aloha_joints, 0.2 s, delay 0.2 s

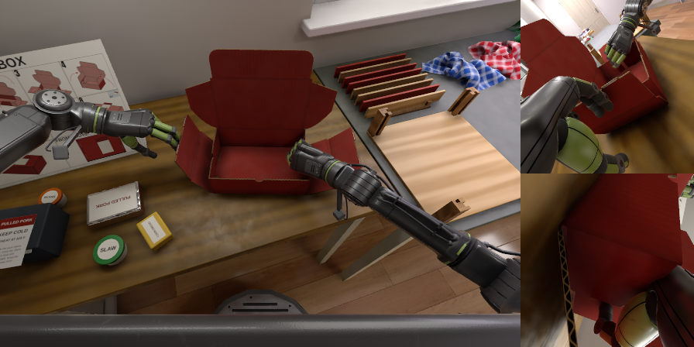R joints 21 40 -50 102 12 -16 -43, 531 -116 846, 91 -3 -42, 5 100 3, 0, tips 18 36 106, 19 50 107, 7 46 62, -10 43 56, -22 42 51. L joints 55 57 -67 76 137 -65 -89, 483 241 909, 5 -40 -92, -10 91 -40, 57, tips 15 -11 124, 23 -83 125, 6 -83 125, -10 -40 66, -21 -39 60. Torso joints 452. Base. Head 0 57. Camera 92 1 1407, 54 0 -84, 0 -100 0
[0.957, 1.002, -1.167, 1.323, 2.387, -1.130, -1.560, 0.59, 0.015, -0.011, 0.124, 0.023, -0.083, 0.125, 0.006, -0.083, 0.125, -0.010, -0.040, 0.066, -0.021, -0.039, 0.060, 0.359, 0.703, -0.875, 1.784, 0.217, -0.279, -0.742, 0.00, 0.018, 0.036, 0.106, 0.019, 0.050, 0.107, 0.007, 0.046, 0.062, -0.010, 0.043, 0.056, -0.022, 0.042, 0.051, 0.452, 0.000, 0.000, 0.000, -0.002, 0.999]

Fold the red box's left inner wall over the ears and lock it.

[0.928, 0.848, -1.163, 1.270, 2.480, -1.136, -1.648, 0.60, 0.015, -0.011, 0.124, 0.023, -0.083, 0.126, 0.006, -0.083, 0.125, -0.010, -0.040, 0.066, -0.021, -0.039, 0.059, 0.342, 0.694, -0.862, 1.774, 0.197, -0.263, -0.748, 0.00, 0.018, 0.048, 0.099, 0.022, 0.039, 0.099, 0.007, 0.046, 0.063, -0.011, 0.042, 0.056, -0.021, 0.041, 0.051, 0.452, 0.000, 0.000, 0.000, -0.002, 0.998]
